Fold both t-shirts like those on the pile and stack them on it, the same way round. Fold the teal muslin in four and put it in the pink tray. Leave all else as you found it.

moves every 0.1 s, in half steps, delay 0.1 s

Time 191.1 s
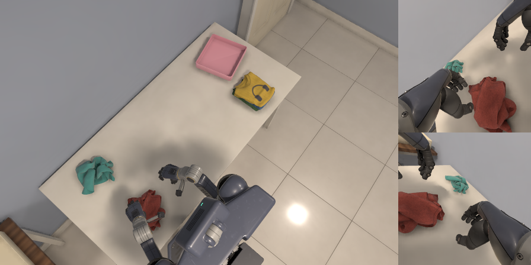C566 R467895360488599497408490538042t515519625i521575626m504575625r487576621l472578609e545901325 L436892321501599512553510416049t515485624i521421625m504421625r487420622l472417610e471901245

R474542455508476503500 L475496472502512504500l500497500
R476546459506476504500 L473496471502512504500
R478552464506476504500 L469496468502512504500
R481556469508476503500 L468496466503514505500
R483558475505480502500 L466496466503516505500
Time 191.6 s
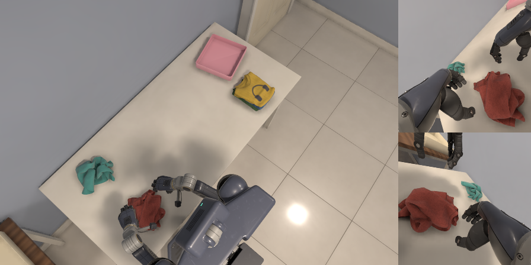C566 R460909349487599501402487516047t515516625i521578626m504578625r487578621l472580609e555899325 L428891313500599514542513410062t515492624i521415625m504415625r487414621l472412610e474901245

R483560479501486502500 L466494466501518506500l500499499
R486562485501490502500 L465494468501518506500
R490562489501492502500 L466496472501516506500l501500500
R495550494500494500500 L473496477501514506500
R496534497500496500500 L481496485502510504500l500501500
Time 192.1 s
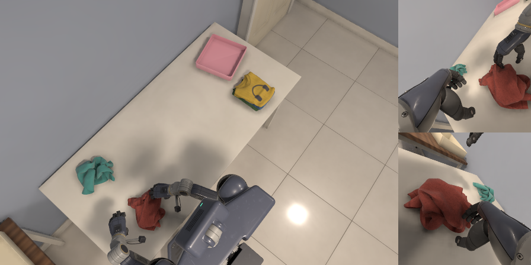C566 R456926345486599501401486504047t515516625i521578626m504578625r487578621l472580609e561898325 L418890305496599516526517405062t515492624i521415625m504415625r487414621l472411609e469901246

R499516498 L491498491
hold
Ll500499500
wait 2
Ri500499499
hold
L504498498
hold
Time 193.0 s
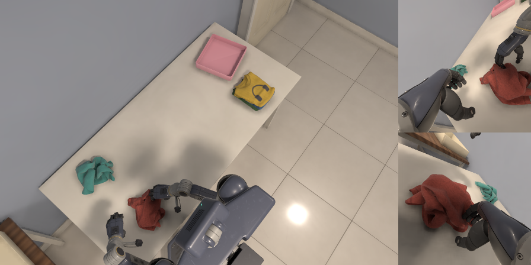C566 R456929345486599501401486502047t515516625i521577625m504578625r487578621l472580609e561898326 L416890304496598517523518404062t515492624i521415625m504415625r487414621l472412609e467900246

Ri500501501
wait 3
Rt500505500i500494500m500495500r500495500l500496500
hold
Rt500505500i500494500m500495500r500495500l500496500
Rt500505500i500494500m500495500r500495500l500496500
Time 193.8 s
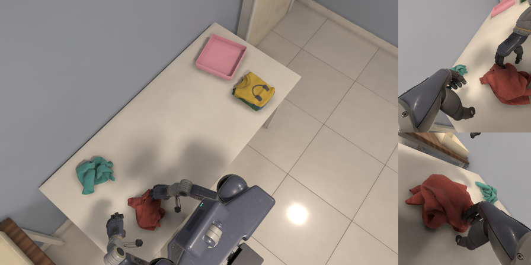C566 R456929345486599501401486502040t515519625i521574626m504574625r487574621l472577609e561898326 L416890303496598517523518404062t515492624i521415625m504415625r487414621l472412609e467900246

Rt500504500i500494500m500495500r500495500l500496500
Rt500505500i500493500m500495500r500495500l500496500
Rt500505500i500493500m500495500r500495500l500495500
Rt500505500i500493500m500495500r500495500l500495500
Rt500505500i500493500m500495500r500495500l500495500
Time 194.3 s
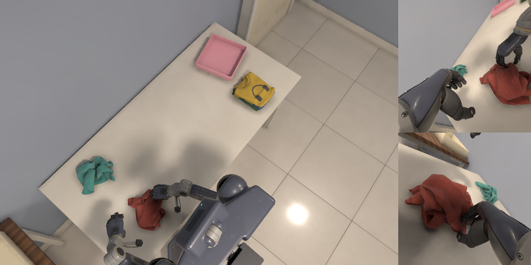C566 R456929345486599501401486502025t515526625i521564626m504566625r487567621l472571609e561898326 L416890303496598517523518404062t515492624i521415625m504415625r487414621l472412609e467900246

Rt500505500i500493500m500495500r500495500l500494500
Rt500505500i500492499m500495500r500495500l501494500
Rt500505500i500492499m500495500r500495500l501494500
Rt500506500i500493499m500495500r500495500l500494500
Rt500506500i500494499m500495500r500495500l500494500
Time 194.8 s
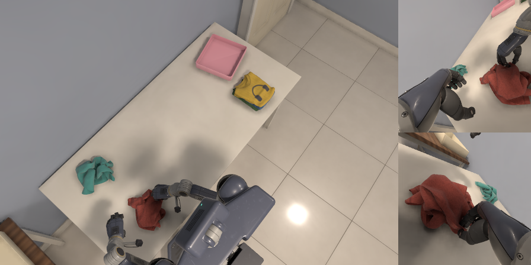C566 R456929345486599501401486502008t515533625i521554626m504559625r487559621l473562609e561898326 L416890303496598517523518404062t515492624i521415625m504415625r487414621l472412609e467900246

Rt500506500i500494499m500495500r500495500l500494500
Rt500508499m500495499r500495500l500494500
Rt500509499m500494500r500495500l500494500
Rt500505498i500498499r500495500l500495500
Rt500507498i499497499m500498499
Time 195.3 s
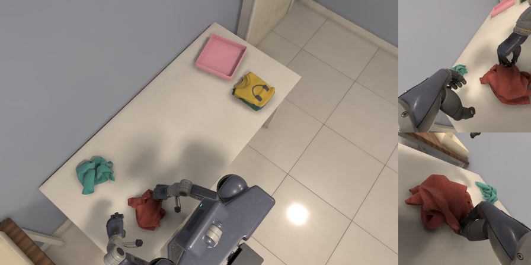C566 R456929345486599501401486503001t515536626i521551626m504552626r487551622l472552610e561898326 L416890303496598517523518404062t515492624i521415625m504415625r487414621l472412609e467900246

Rt501516495i499492497m500497497
Rt502524492i499489496m501496497
Rt502529490i498486495m501494497
hold
hold
hold
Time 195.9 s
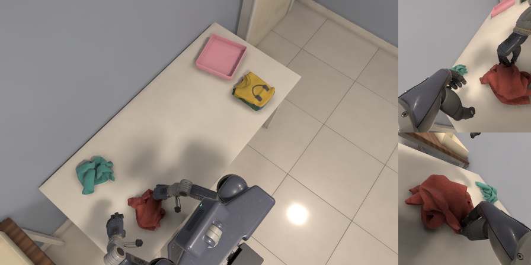C566 R456929345486599501401486502000t513537626i517551626m504550625r487548622l472549610e561898326 L416890303496598517523518404062t515492624i521415625m504415625r487414621l472412609e467900246

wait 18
R502498499
hold
hold
hold
hold
R502488499499500503500
R501474502499502503500
R502460504502504504500
R503450505500504504500
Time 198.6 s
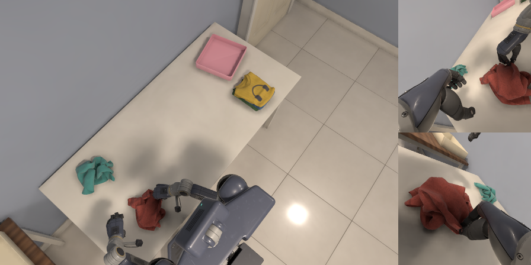C566 R456926345485599500401485503000t513537626i517552626m504550625r487547622l472549610e561898325 L416890303496598517523518404062t515492624i521415625m504415625r487414621l472412609e467900246

R501446506500504504500
R499446507501504506500
R499448507501504506500
R500450509499504507500
R499448512500504509500
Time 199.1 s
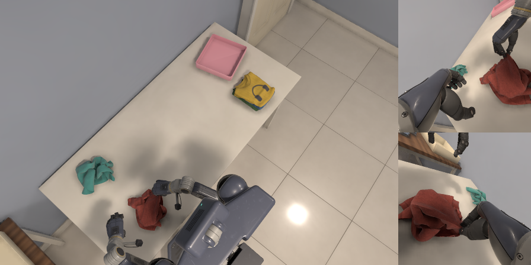C566 R455912347480598502402480507000t513537626i517552626m504550625r487547622l472549610e558899325 L416890303496598517523518404062t515492624i521415625m504415625r487414621l472412609e467900246

R500450513502504508500
R499462512500504504500
R499474507499502503500
R499486503
hold
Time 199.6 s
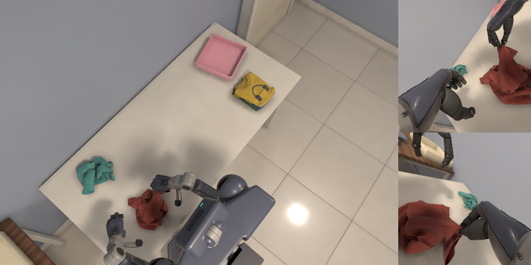C566 R454901350475597502404475510000t513537626i517552626m504550625r487547622l472549610e553900325 L416890303496598517523518404062t515492624i521415625m504415625r487414621l472412609e467900246

hold
hold
hold
hold
hold
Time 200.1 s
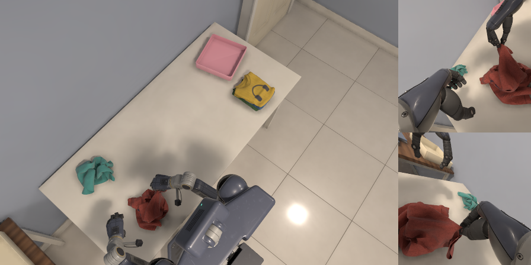C566 R454900350475597502404474510000t513537626i517552626m504550625r487547622l472549610e552900325 L416890303496598517523518404062t515492624i521415625m504415625r487414621l472412609e467900246

hold
hold
hold
hold
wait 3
R500482504502502504500 L502498504503506501500
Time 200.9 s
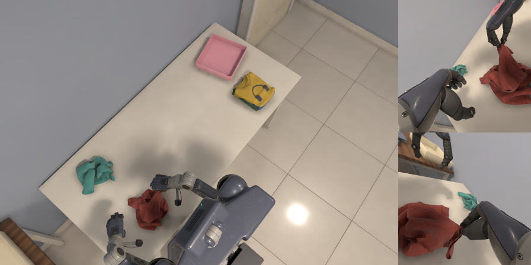C566 R454900350475597502404474510000t513537626i517552626m504550625r487547622l472549610e552900325 L416890303496598517523518404062t515492624i521415625m504415625r487414621l472412609e467900246

R499464512502502508500 L500498509510512502500
R496448520502504513500 L498498514514518502500
R493436526501504515500 L499498521516522501500
R492432529502504517500 L500496522518524500500
R491432531503504516500 L497496521519524502500
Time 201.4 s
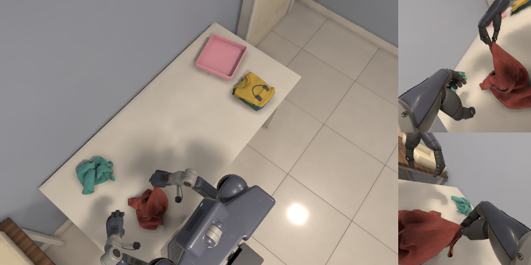C566 R453889354466594504407466512000t513537626i517552626m504550625r487547622l472549610e546900325 L416890307498596526511526404062t515492624i521415625m504415625r487414621l472412609e466900246

R489434532502504514500 L497496521519524502500
R488436535502504517500 L500498522519524502500
R489438537502502519500 L499498525520522499500
R487438537503502516500 L499498525521518497500
R484440541503502516500e435488513 L499498525522516496500
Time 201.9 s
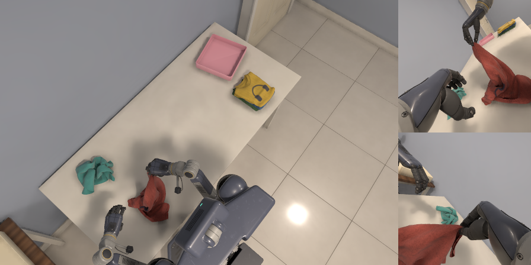C566 R449871364452587508414451514000t513537626i517552626m504550625r487547622l472549610e531900328 L416889315505590543489543411062t515492624i521415625m504415625r487414621l472412609e462900246

R485442543502502519500e442486513 L497498526522516496500
R482444542502502519500 L497498526520516495500
R482446544502504519500 L499498525520514495500
R481450549504504518500 L497498526521514497500
R482452546504502518500 L497498526521514497500
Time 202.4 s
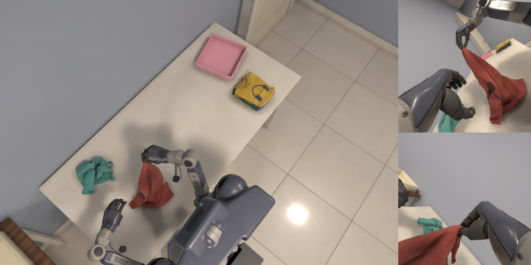C566 R443855376439578511423438514000t512537626i517552626m504550625r487547622l472549610e515896334 L415888322518579558479561423062t515492624i521415625m504415625r487414621l472412609e459899247

R484462536502502514500 L499500521516512497500
R490474525501502511500 L500500513510508497500
R497486512
L503498501502500499500
hold
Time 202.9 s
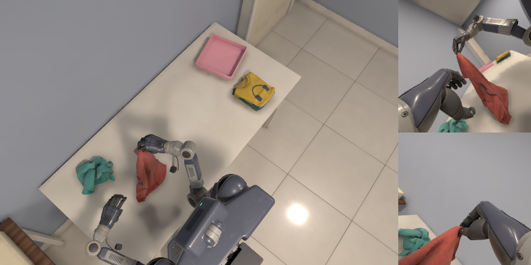C566 R439847386431571514431429514000t512537626i517552626m504550625r487547622l472549610e508893338 L415888328525571566474570434062t515492624i521415625m504415625r487414621l472412609e455899248

hold
hold
hold
hold
R502494499 L502494499
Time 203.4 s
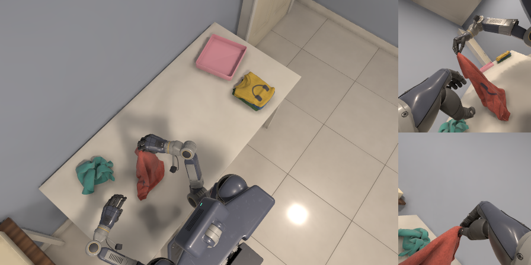C566 R439847386431571514431429514000t512537626i517552626m504550625r487547622l472549610e508893338 L415888328525571566475571434062t515492624i521415625m504415625r487414621l472412609e455899248

R502486499e496486500 L502486499e496486495
R502474499e499472498 L502474499e496472495
R504462498e500462500 L504462498e497462499
R504452498e495456504 L504452498e496458502
R504446498e490452507 L502446499e494456501
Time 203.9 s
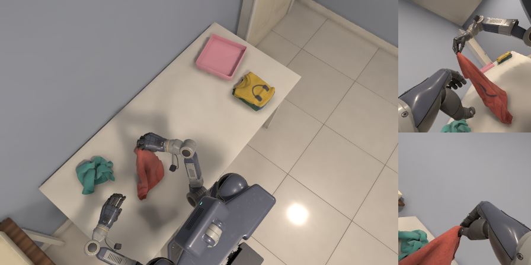C566 R439841386431571514431429514000t512537626i517552626m504550625r487547622l472549610e508887338 L414882328525571566475571434062t515492624i521415625m504415625r487414621l472412609e455894247

R502452499e493456503 L502452499e494458501
R502458499e496460502 L502458499e498460501
R502460499e498460501 L502460499e498460501
R504460500e502460499 L502462499e498460501
R504460500e502460499 L502462499e498458501
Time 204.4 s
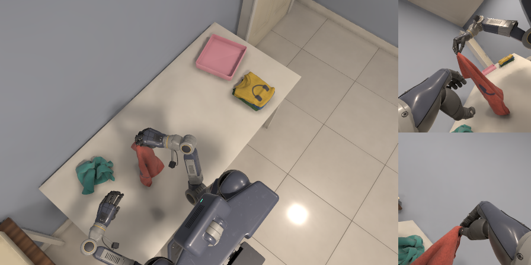C566 R439828385431571514431429514000t512537626i517552626m504550625r487547622l472549610e506875339 L414870328525571566475571434062t515492624i521415625m504415625r487414621l472412609e454882247

R502460499e500460500 L504460500e498458501
R502460499e500460500 L504460500e497460499
R502458499e498460501 L502458499e497460499
R502460499e500460500 L502460499e498460501
R504460498e500460500 L502458499e498460501
